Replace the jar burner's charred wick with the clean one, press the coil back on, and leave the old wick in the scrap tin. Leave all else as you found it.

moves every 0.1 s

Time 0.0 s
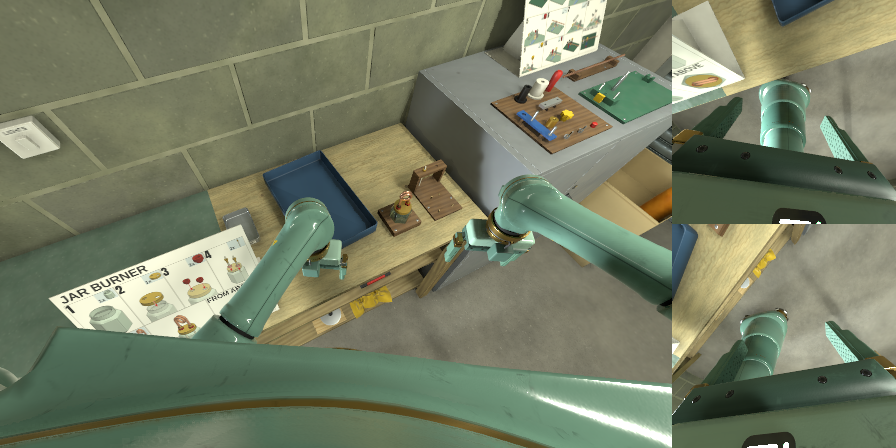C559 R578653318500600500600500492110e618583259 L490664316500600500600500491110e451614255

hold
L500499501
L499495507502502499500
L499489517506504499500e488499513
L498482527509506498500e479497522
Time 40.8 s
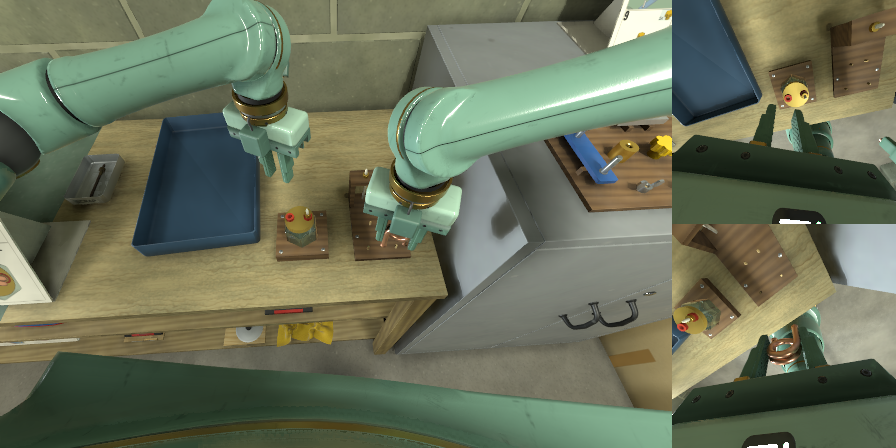C559 R525606305500600500595500468040e593526297 L478599334500600500591500458023e410553308

hold
hold
L501500500500500500507
L506501503
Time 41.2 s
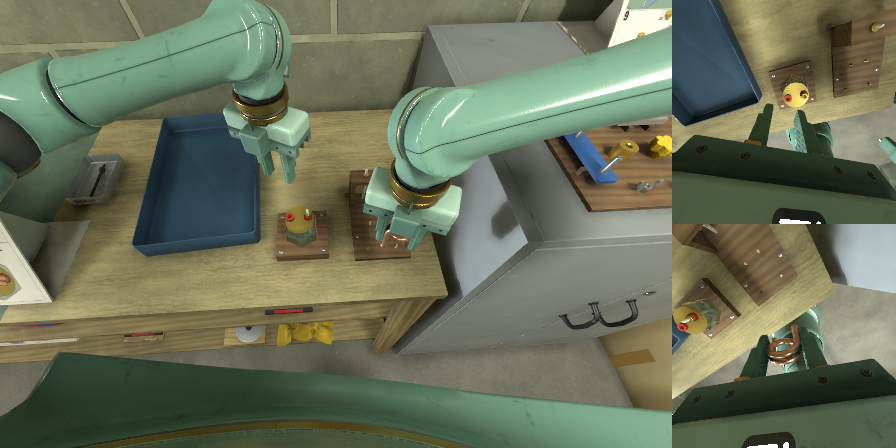C559 R525606305500600500595500468040e593526297 L478599334500600500591500458030e411553308

L514503507
L524506512
L532508517
L538509521
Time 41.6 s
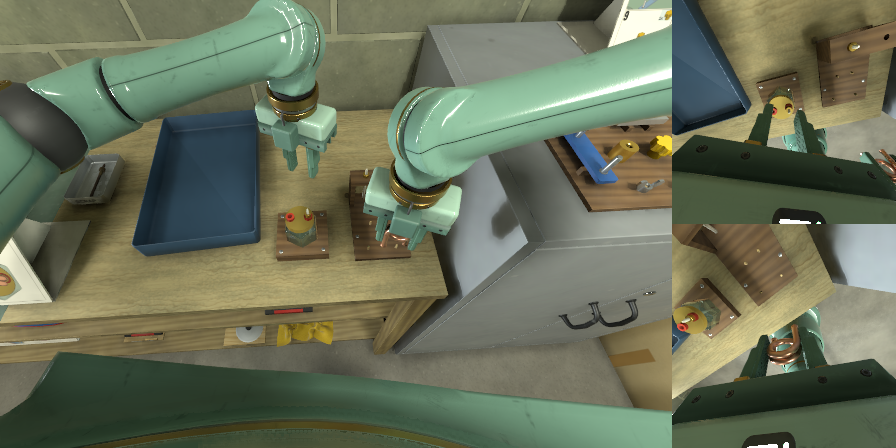C559 R525606305500600500595500468040e593526297 L489602340500600499591500458030e421555311

L542510523501499500500
L544511524
L544511523
L540513518
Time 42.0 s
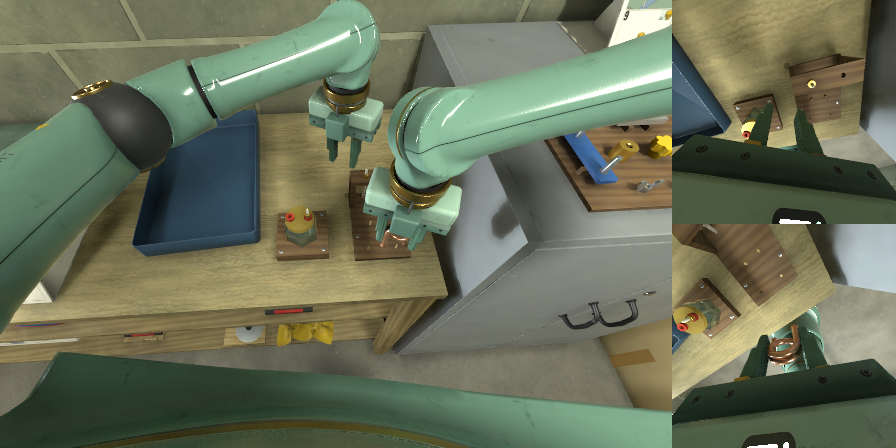C559 R525606305500600500595500468040e593526297 L508607350499600499591500459030e443556313

L533515512
L523514507
L515511503
L507506501
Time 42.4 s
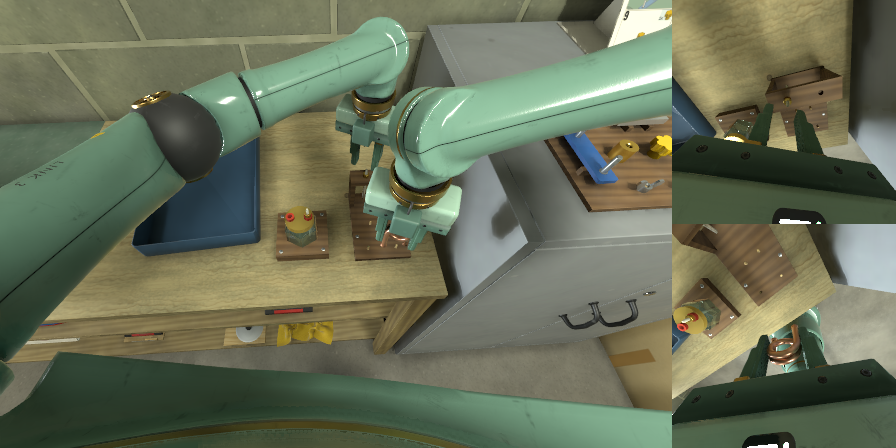C559 R525606305500600500595500468040e593526297 L517613353499600499591500459030e458558311

hold
hold
hold
hold
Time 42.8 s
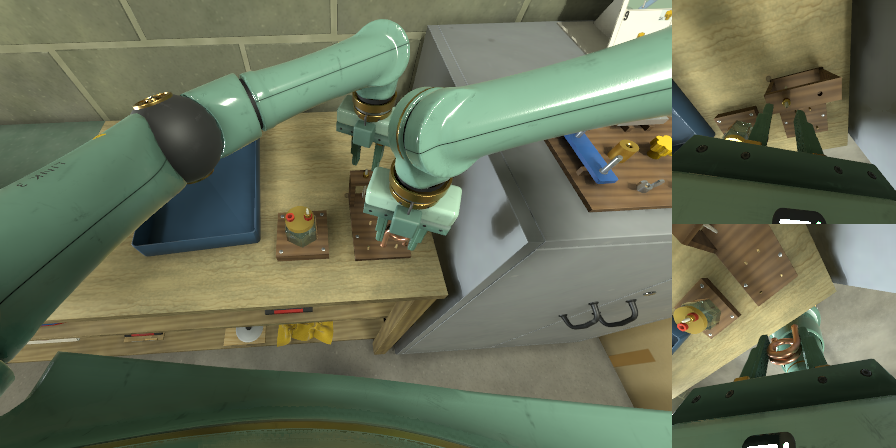C559 R525606305500600500595500468040e593526297 L517613353500600500591500459030e458558311

L501504500
L502509501
L502513501
L502515501
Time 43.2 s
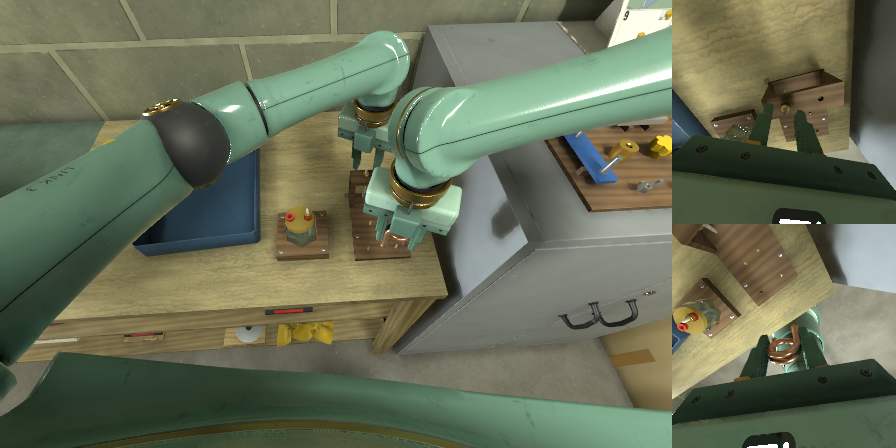C559 R525606305500600500595500468040e593526297 L518618353500600500591500459030e460560310

L502513500
L501509500
L500505500
hold
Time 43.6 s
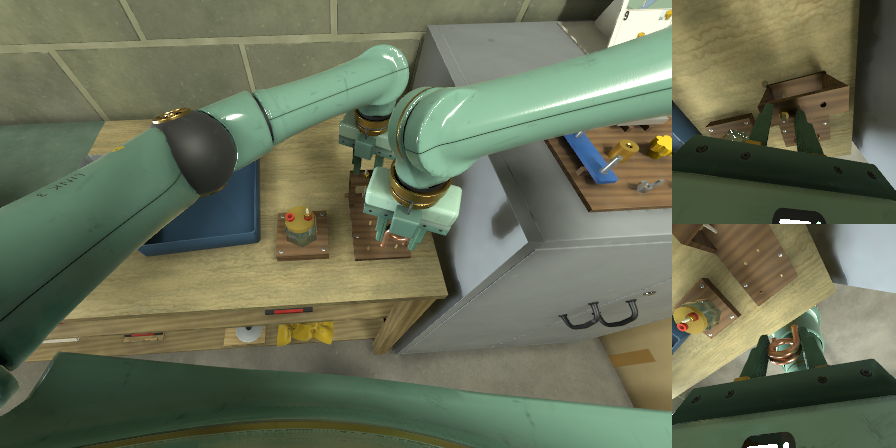C559 R525606305500600500595500468040e593526297 L518621354500600500591500459030e461561309

hold
L500500499500499499469
hold
L500499500500500500500
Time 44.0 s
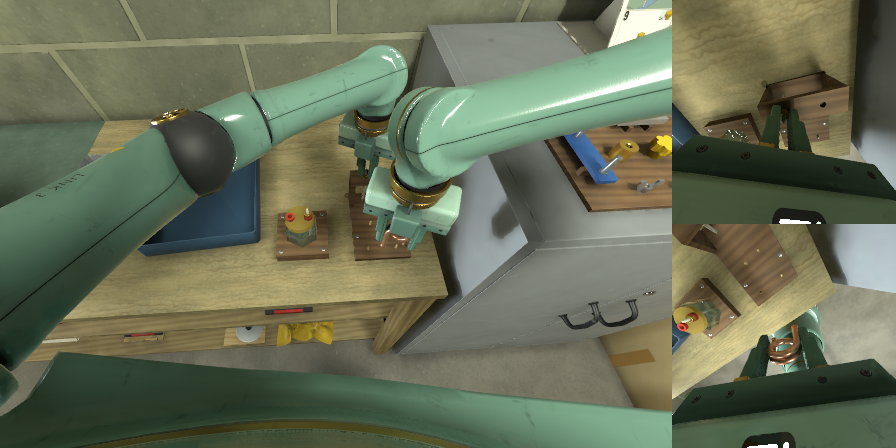C559 R525606305500600500595500468040e593526297 L518621354501600500592499460011e461562309

hold
hold
hold
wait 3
L500493499
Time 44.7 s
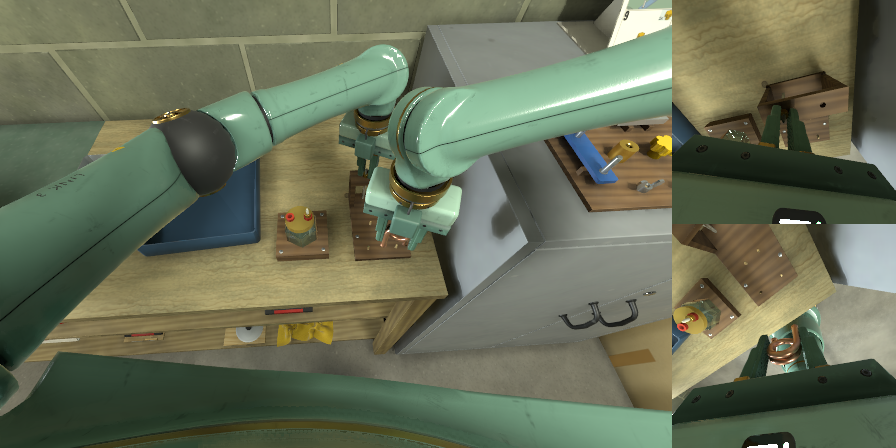C559 R525606305500600500595500468040e593526297 L518621354500600500591500459011e461561309

L500485499
L500475500
L499467500
L499458500
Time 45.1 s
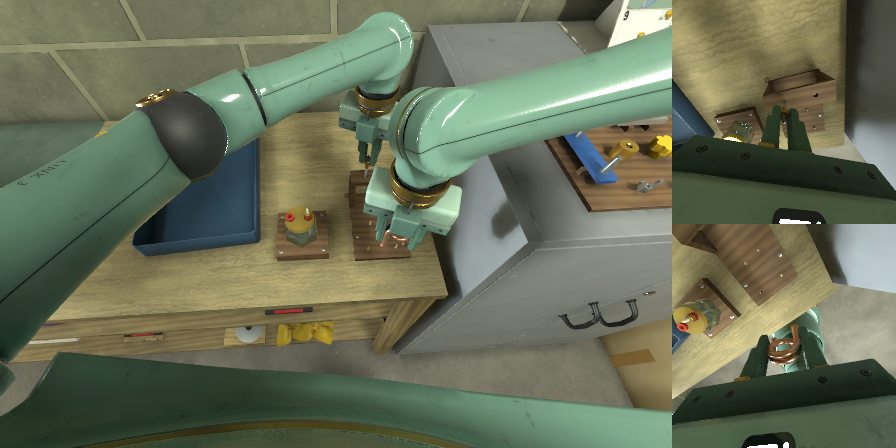C559 R525606305500600500595500468040e593526297 L518609354500600500591500460011e459557311

L499454498
L491457493
L480464487
L469479480
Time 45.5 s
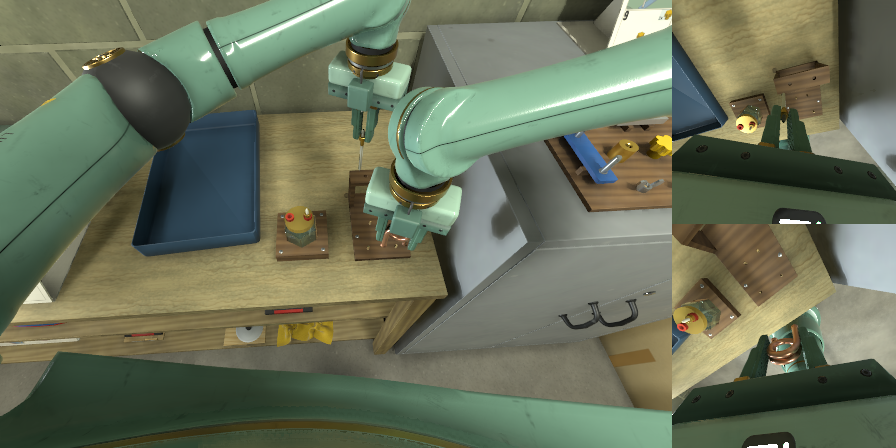C559 R525606305500600500595500468040e593526297 L513592350501600501591500459011e452549314

L461494475
L457501472
L457501471e449505495
L457501472
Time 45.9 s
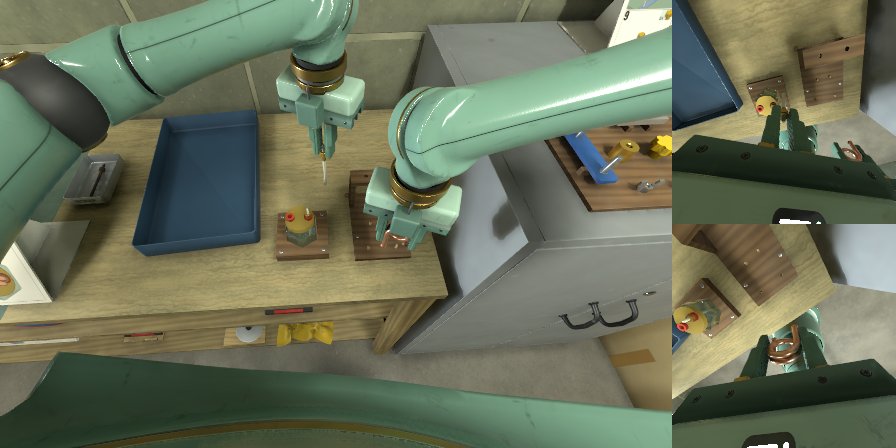C559 R525606305500600500595500468040e593526297 L497592340501600501591500459011e430549314

L458502473
L464504476
L471506480
L482510487
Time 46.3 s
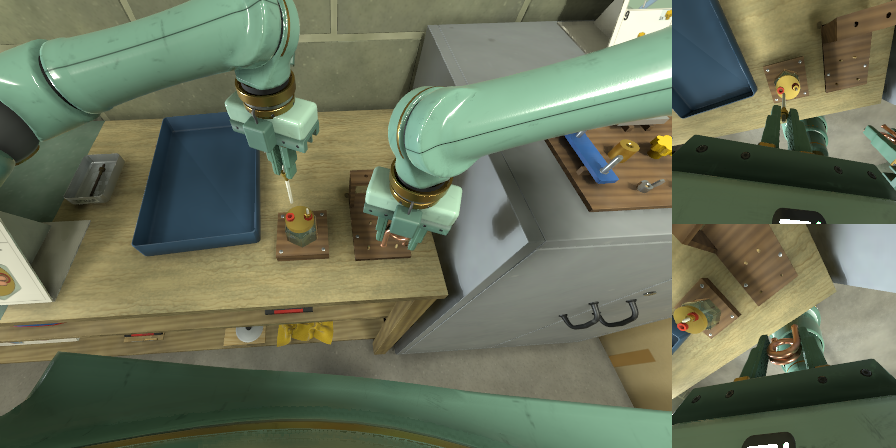C559 R525605305500600500595500468040e593526297 L481593330501600501591500459011e412550309

L493512494
L498509498
hold
hold
hold
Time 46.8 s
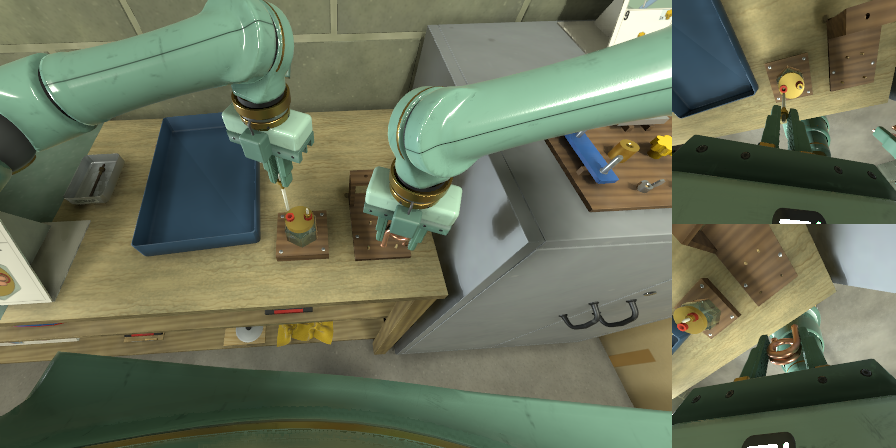C559 R525605305500600500595500468040e593526297 L479597329500600500591500459011e410552308

hold
L500506501
L500512501e501512497
L500512501e501513497
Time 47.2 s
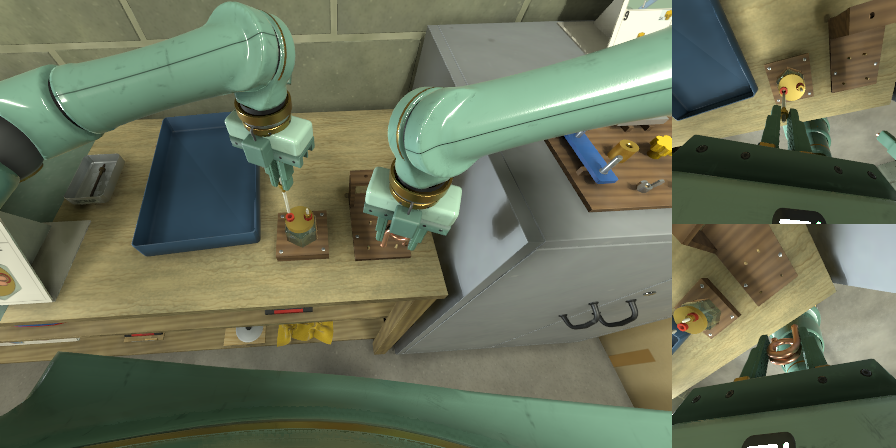C559 R525606305500600500595500468040e593526297 L479600329500600500591500459011e411555308

L500510500
L500510500
L500510499
L500513499
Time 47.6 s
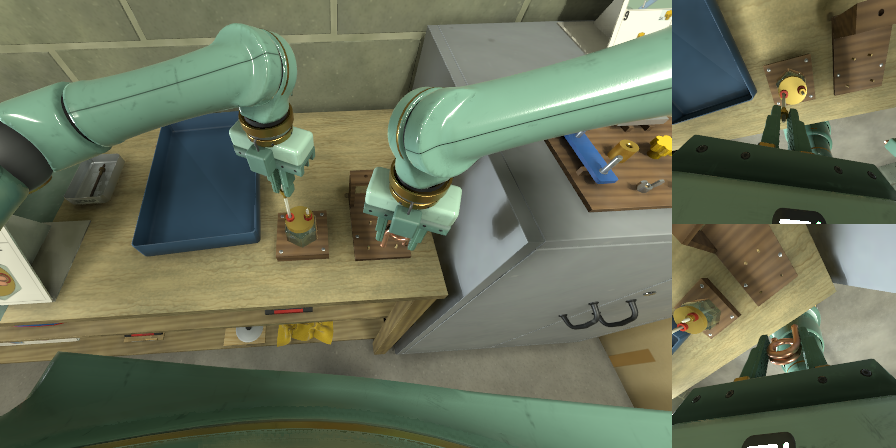C559 R525606305500600500595500468040e593526297 L479604329500600500591500460011e411558307

L500518499
L500522500
L500525500
L500524499
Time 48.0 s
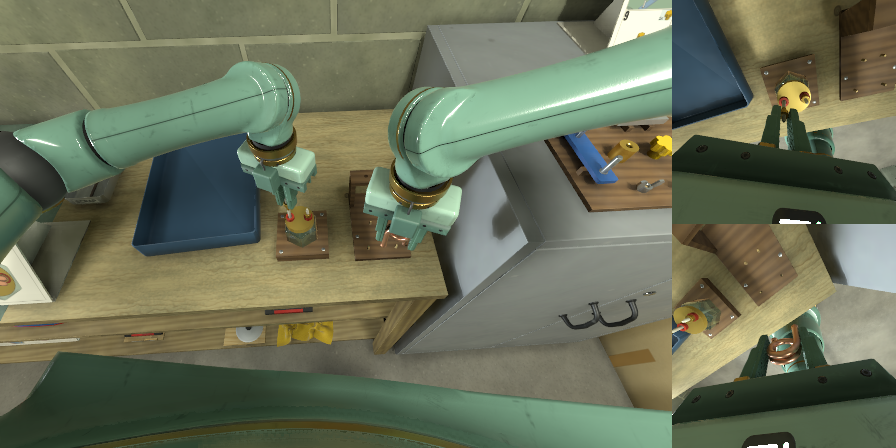C559 R525606305500600500595500468040e593526297 L479613329500600500591500460011e411564305

L500522499
L500516500e502514494
L500511500
L500508499
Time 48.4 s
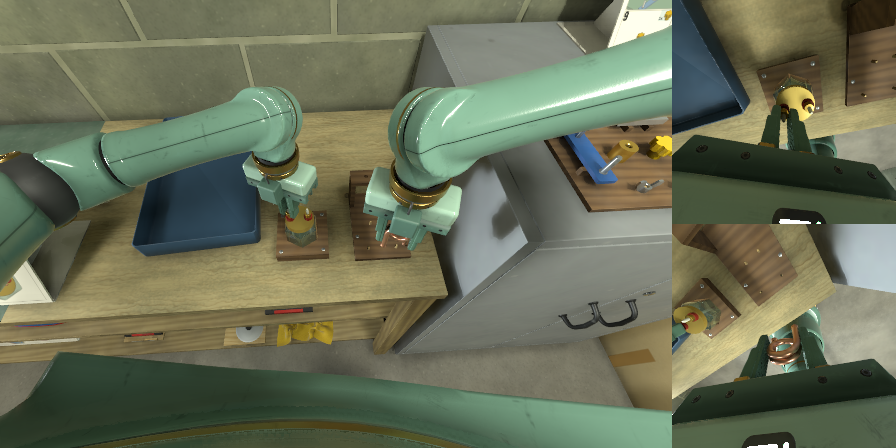C559 R525606305500600500595500468040e593526297 L479622330500600500591500460011e412570302

L500507499
hold
hold
hold
L500500500500500500519
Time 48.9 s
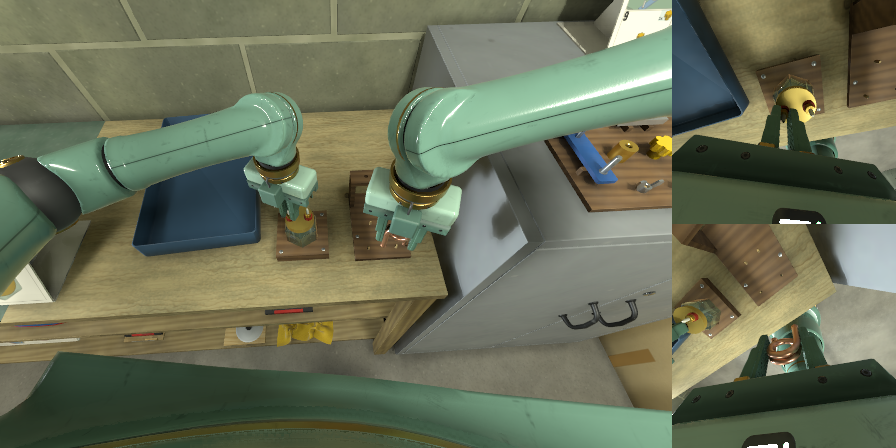C559 R525606305500600500595500468040e593526297 L479623329500600500591500460011e412571302

hold
hold
hold
L500495499
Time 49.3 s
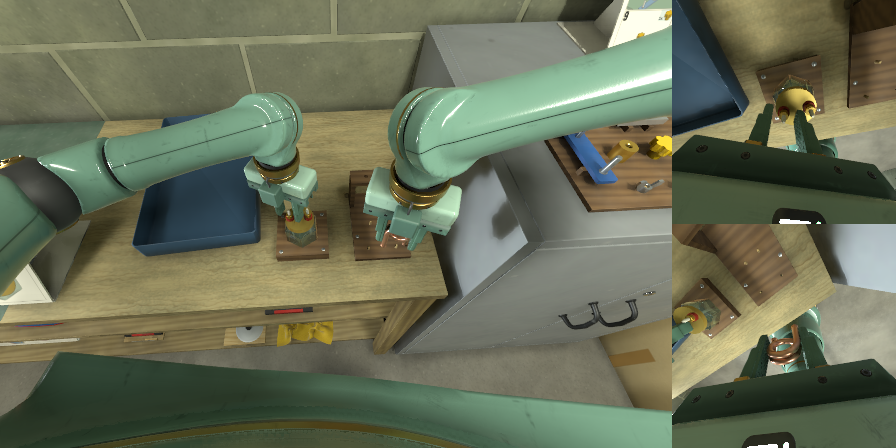C559 R525606305500600500595500468040e593526297 L479623330500600500591500460030e412571302

L500488499
L497479499
L492470497
R497499501 L480471492
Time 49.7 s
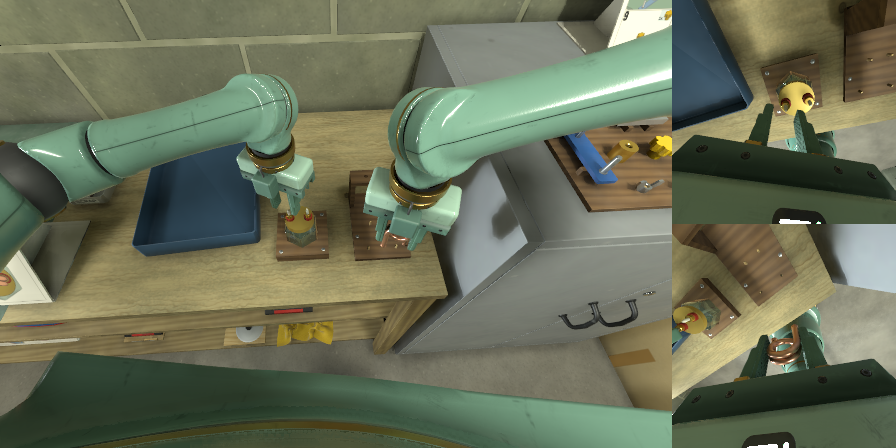C559 R525606305500600500595500468040e593526297 L478615329500600500591500460030e410566304

R491500504 L465479486
R482500509 L454486483e458490478
R473500514 L450489482
R466500519 L451490481
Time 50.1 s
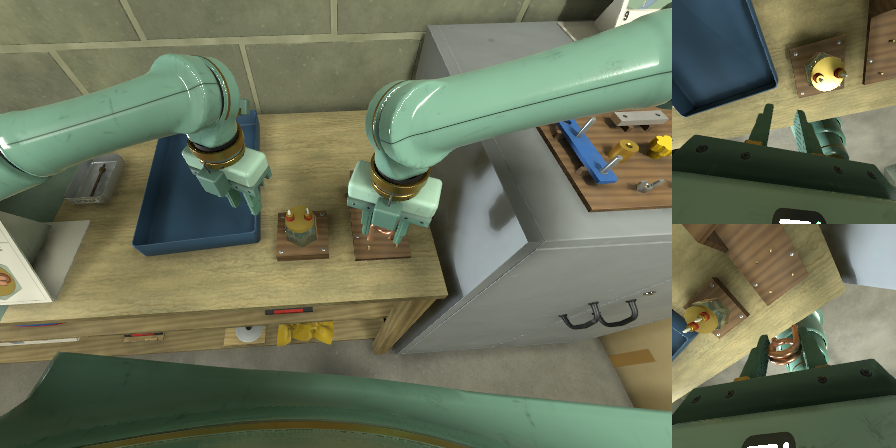C559 R518606309500600500595499468040e586526300 L460607323501600501591500459030e393560295

R461500522 L452489481
R458500523 L454490482
R457500523501499501500 L458491484
R457500524 L466493487
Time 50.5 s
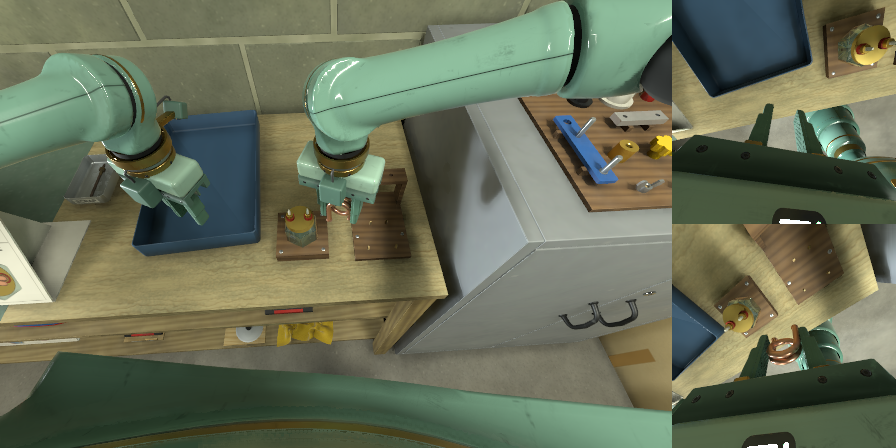C559 R501606319500600499595499468040e568529304 L441603315501600500591500459030e377553280

R457500524 L478495492
R463505521 L487497495
R472513516
R484517510
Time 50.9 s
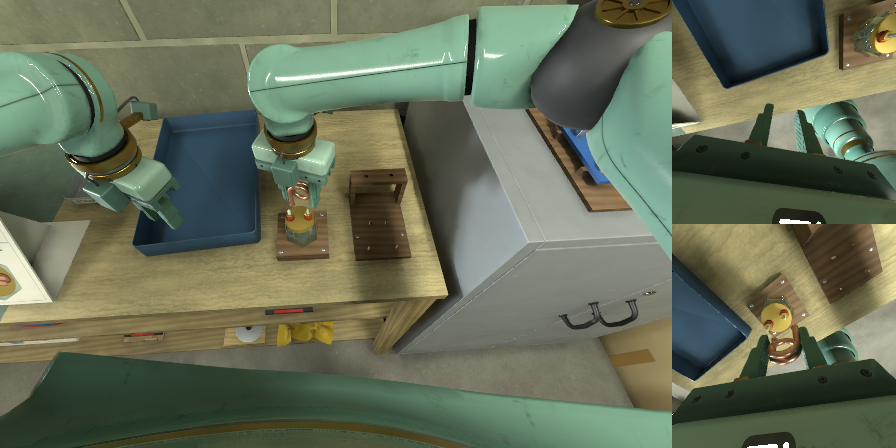C559 R485609328500600500595500469040e551535304 L434602313500600500591500460030e373550274

R494516504
R499511501
R500505500
hold
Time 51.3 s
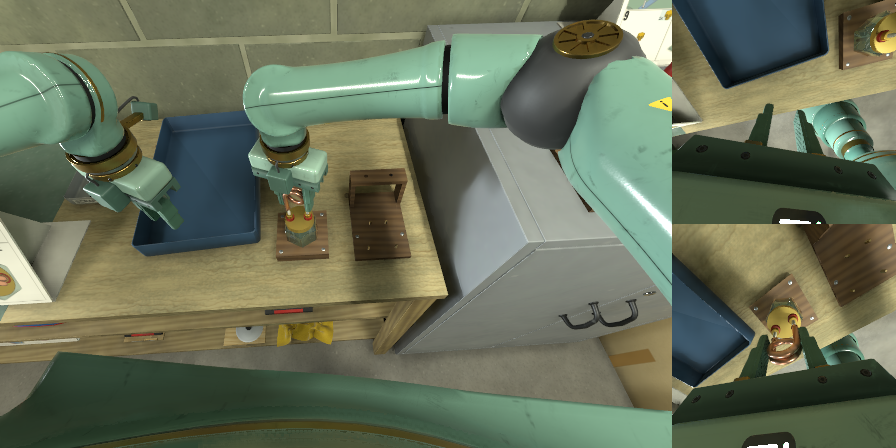C559 R483614329500600500595501469040e548539304 L434602313500600500591500459030e373550274

hold
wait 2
R501501500
R501502500500501499500
R500503500
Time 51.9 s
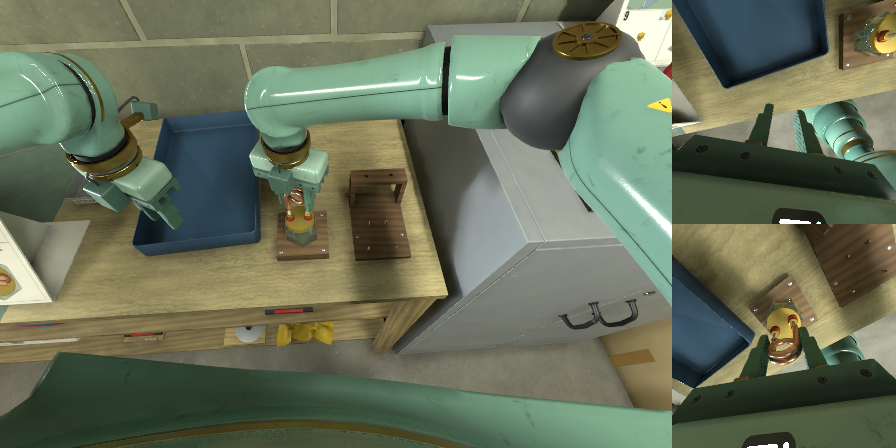C559 R483615329500600500595500468040e548539304 L434602313500600500591500459030e373550274

R500504500
R500505500
R500504499
R500504499
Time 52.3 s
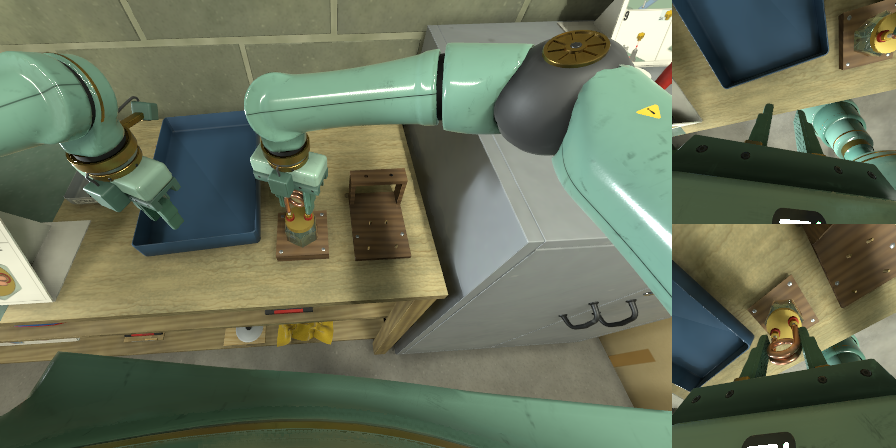C559 R483616329500600500595500468040e548540303 L434602313500600500591500459030e373550274

R501504500
R501504500
R500505500
R500505499
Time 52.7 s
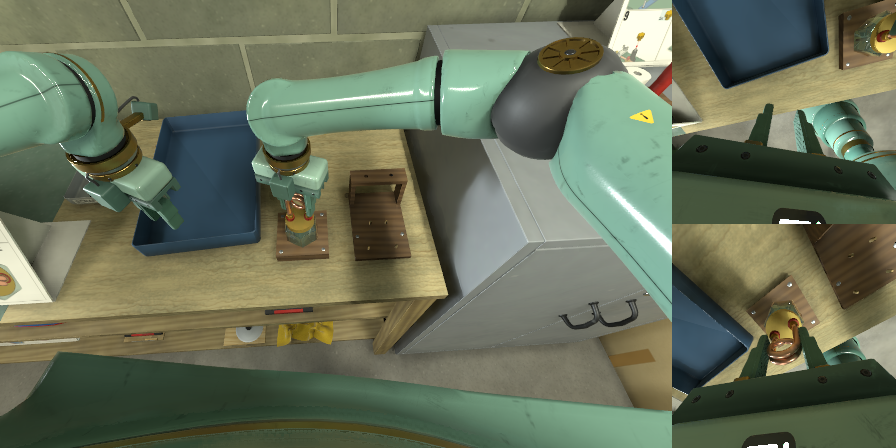C559 R483619329500600500595500468040e547542303 L434602313500600500591500459030e373550274

R500504499
R501504499
R501504499
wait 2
R501502499
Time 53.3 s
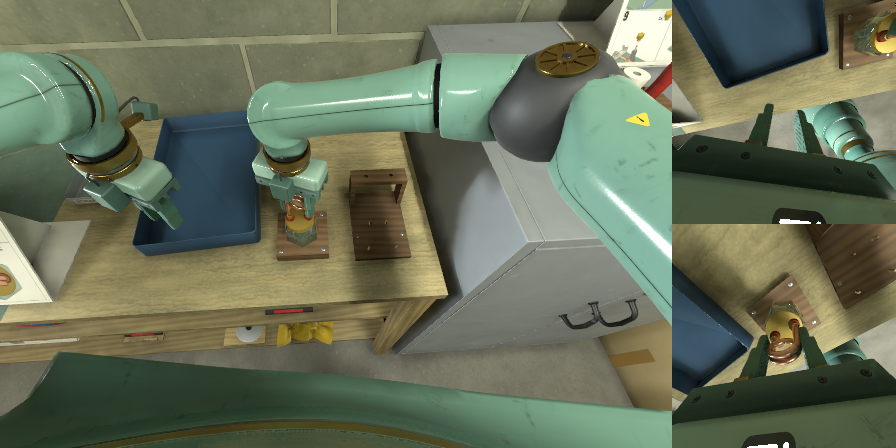C559 R483619330500600500595500468040e547542304 L434602313500600500591500459030e373550274

R501500499
R501499499
R501498499
hold
R500498500
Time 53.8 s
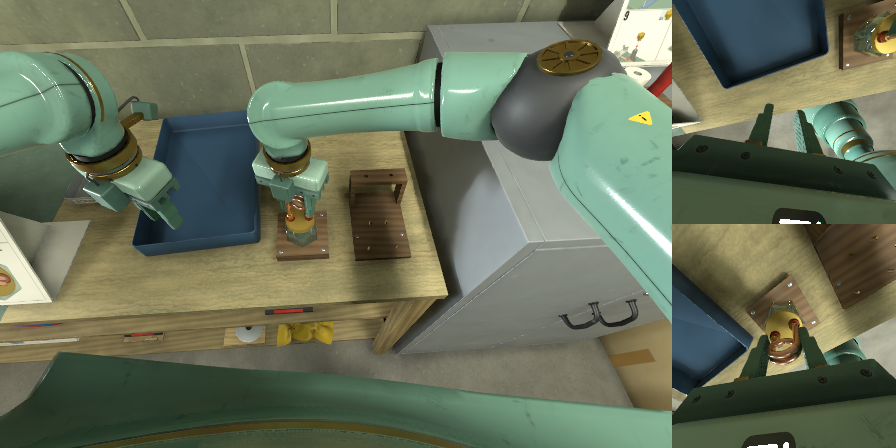C559 R483619329500600500595500468040e548542303 L434602313500600500591500459030e373550274

hold
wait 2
R500500499
R500501499
hold
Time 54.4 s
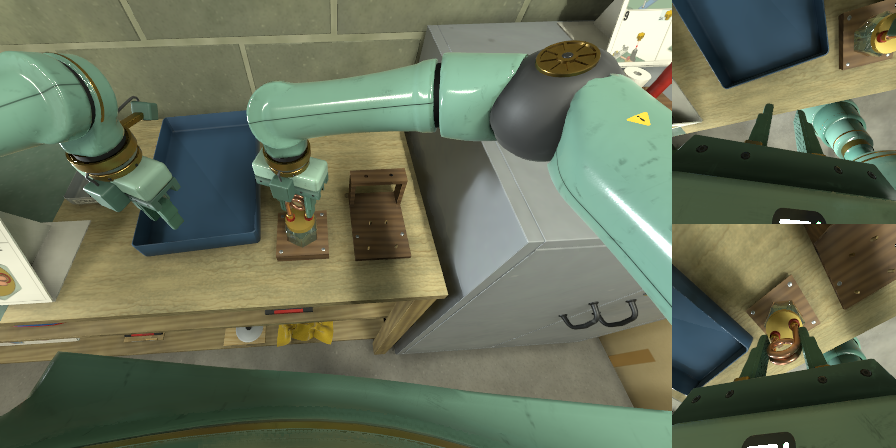C559 R483619329500600500595500468040e547542303 L434602313500600500591500459030e373550274

R500500500500500500506
hold
R500500500500500500526
hold
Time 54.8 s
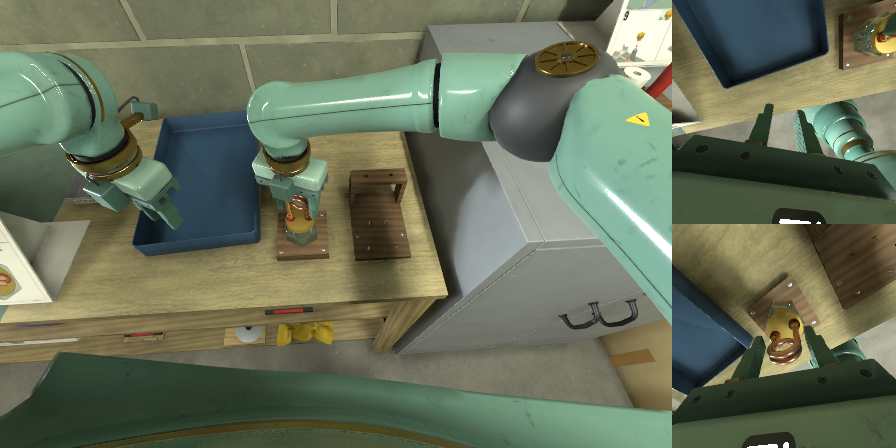C559 R483619329500600500595500468055e547542303 L434602313500600500591500459030e373550274

hold
hold
R500499499
R500493499
R500485499
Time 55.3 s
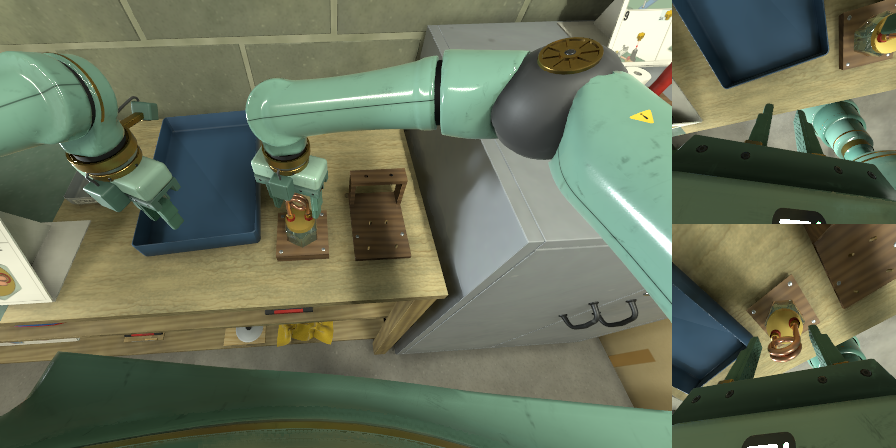C559 R483617329500600500595500468066e547541303 L434602313500600500591500459030e373550274

R501475499
R503468497
R512468488
R521472478
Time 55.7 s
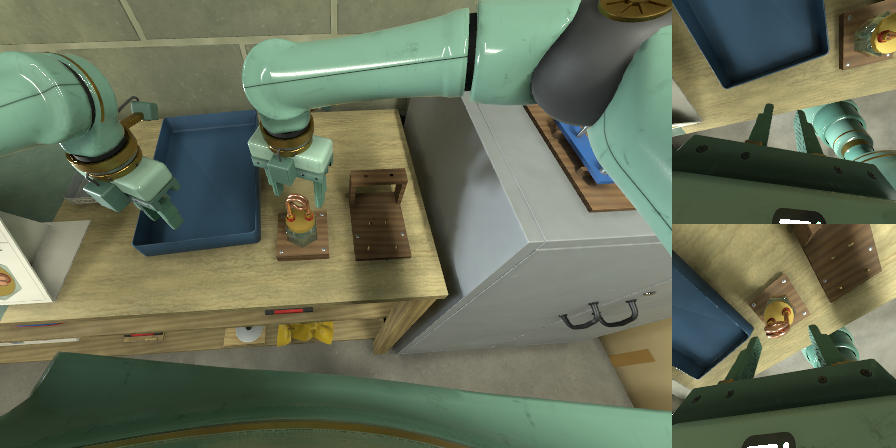C559 R485606327500600501595500468066e552533304 L434602313500600500591500459030e373550274

R529479470
R532485466
R534487465499500500500
R533488465
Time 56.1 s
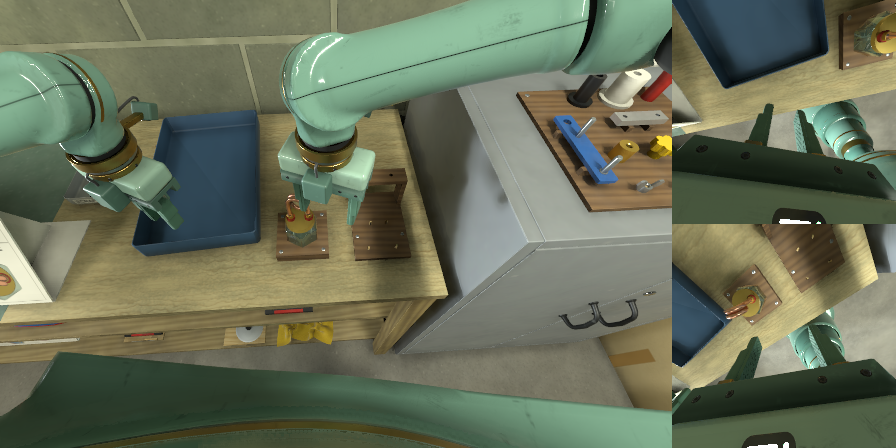C559 R498598314500600501595501468066e568523303 L434602313500600500591500459030e373550274

R529490469
R524492474
R517494481
R512496487
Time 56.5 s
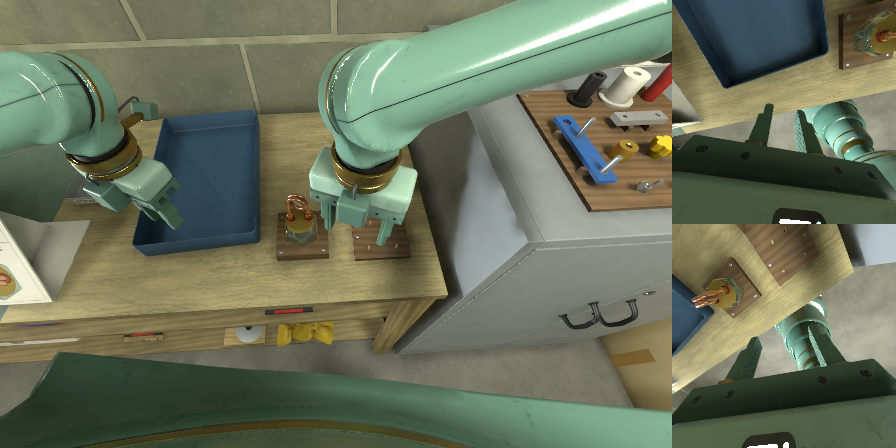C559 R509594302500600501595501468066e578517300 L434602313500600500591500460030e373550274

R506498493
R502499498
hold
hold
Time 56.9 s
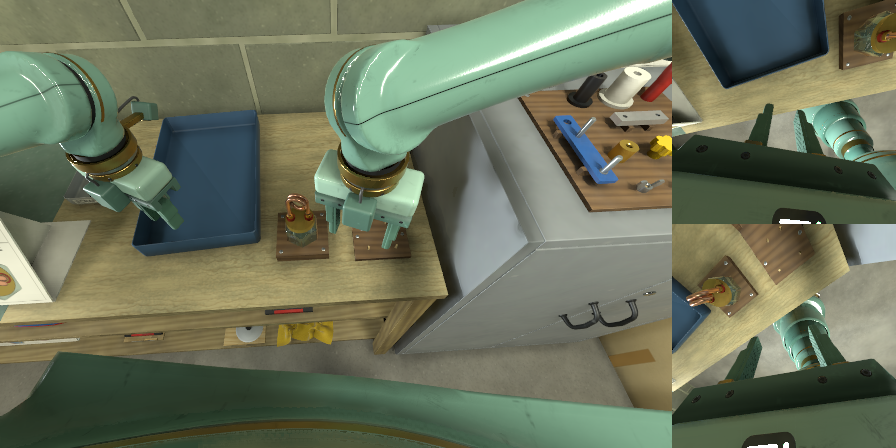C559 R510594301500600500595500468066e579516300 L434602313500600500591500459030e373550274

hold
hold
hold
hold
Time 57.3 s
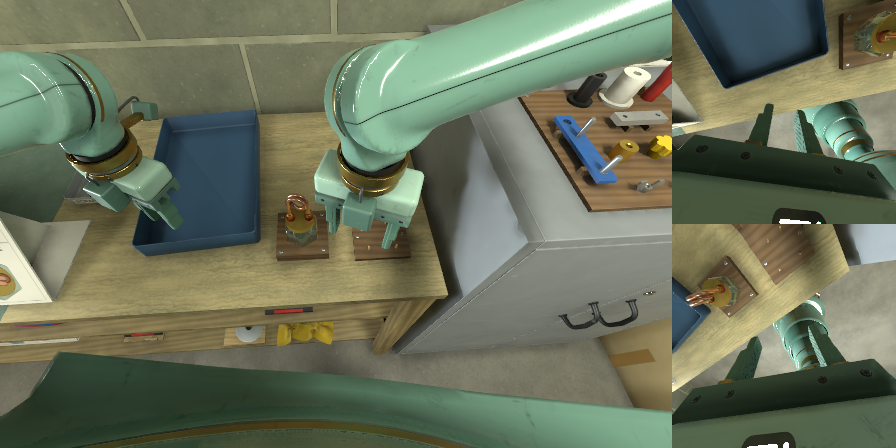C559 R510594301500600500595500468066e579516300 L434602313500600500591500459030e373550274

hold
hold
hold
hold
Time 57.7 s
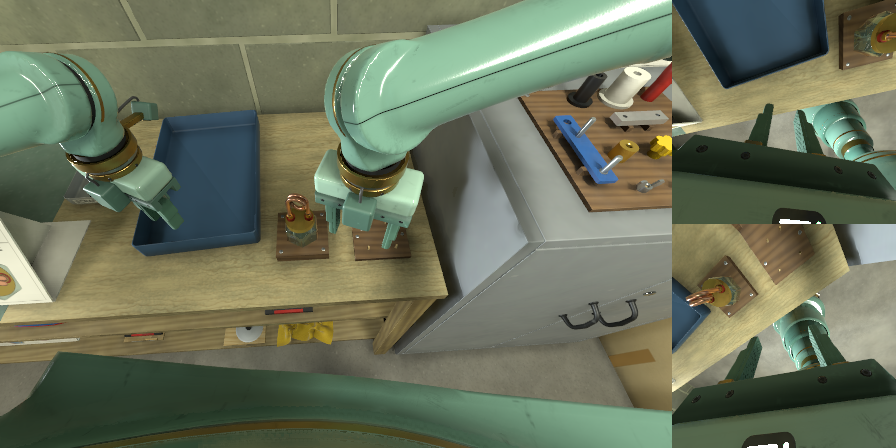C559 R510594301500600500595500468066e579516300 L434602313500600500591500459030e373550274

done
